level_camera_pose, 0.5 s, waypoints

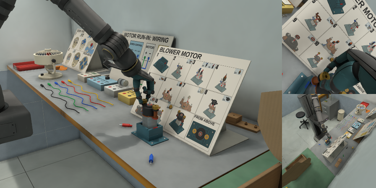R 9 288 845, 2 100 0, 83 -1 56, 7, tips 9 25 105, 15 52 105, 5 38 58. Base. Camera 411, 0 30 95, 100 1 0
R502572461502600500583499556007t500500500i500500500m500500500 B500500500

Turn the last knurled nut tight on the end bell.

R502572461502600500583499556014t505495500i497505500m500500499
